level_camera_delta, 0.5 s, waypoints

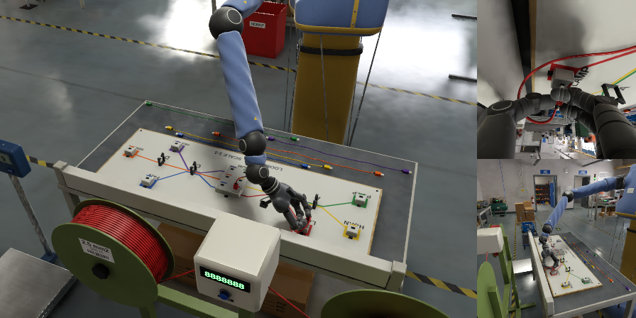R 229 1113 985, 65 75 -12, 20 -1 98, 0, tips 0 -12 160, 15 0 157, -15 16 163. Base. Camera 1184, 0 64 76, 100 0 0

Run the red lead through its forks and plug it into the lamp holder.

R499501502485499494500t500515489i500495497m500481490 B500500500
